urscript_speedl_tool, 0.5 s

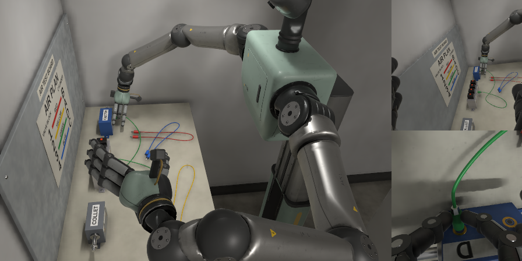R -346 1008 1343, -22 97 -13, 15 -10 -98, 7, tips 0 -14 144, 23 78 145, 0 12 146, -23 78 145. L -109 455 470, -42 10 90, 87 34 36, 126, tips 0 76 145, 23 -74 147, 0 -74 147, -23 -74 147. Base. Camera 1939, 3 63 78, 100 -5 0

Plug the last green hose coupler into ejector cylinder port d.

speedl(in_tool([0.015, 0.001, -0.001, 0.00, 0.00, 0.00]), a=5) # right
rq_move(232) # right
set_thumb([0.000, -0.019, 0.005]) # right
set_index([0.000, 0.000, 0.000]) # right
set_middle([0.000, 0.026, 0.010]) # right
set_ring([0.000, 0.000, 0.000]) # right
speedl(in_tool([-0.001, -0.001, 0.001, 0.00, 0.00, 0.00]), a=5) # left
rq_move(0) # left
set_thumb([0.000, 0.000, 0.000]) # left
set_index([0.000, 0.000, 0.000]) # left
set_middle([0.000, 0.000, 0.000]) # left
set_ring([0.000, 0.000, 0.000]) # left
set_base([0.000, 0.000, 0.000])
